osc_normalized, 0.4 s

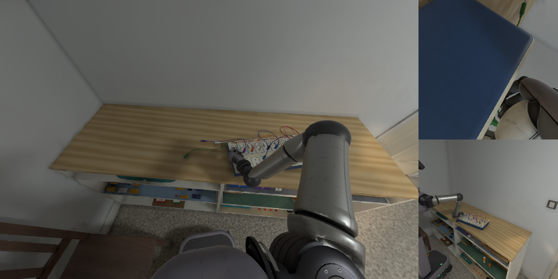R 507 -209 59, 81 -47 -35, 50 87 1, 1, tips 14 28 90, 16 46 91, 6 38 53, -8 36 47. Base. Head -8 52. Camera 124 -11 673, 61 -9 -79, -14 -99 0

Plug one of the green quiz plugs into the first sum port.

[-0.005, -0.001, -0.002, 0.000, 0.000, 0.000, 1.00, 0.000, 0.000, 0.000, 0.000, 0.000, 0.000, 0.000, 0.000, 0.000, 0.000, 0.000, 0.000, 0.000, 0.000, 0.000, 0.000, 0.000]
